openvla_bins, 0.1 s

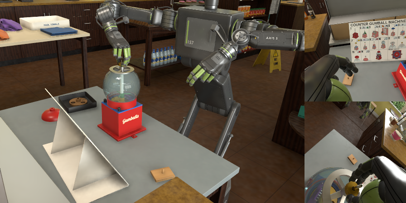R -136 -175 1242, -5 91 40, 67 33 -66, 20, tips 14 28 124, 24 64 125, 5 63 125, -10 43 56, -22 41 51. L 173 -90 1100, -44 63 64, 60 -32 73, 70, tips 15 -5 125, 24 -89 125, 6 -90 125, -10 -41 66, -21 -39 60. Base. Camera 722, 5 -90 -43

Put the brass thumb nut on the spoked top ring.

129 128 129 127 158 140 15 128 128 128 128 128 128 128 128 128 128 128 128 128 128 128 128 128 128 128 128 128 184 128 128 128 128 128 128 128 128 128 128 128 128 128 128 128 128 128 128
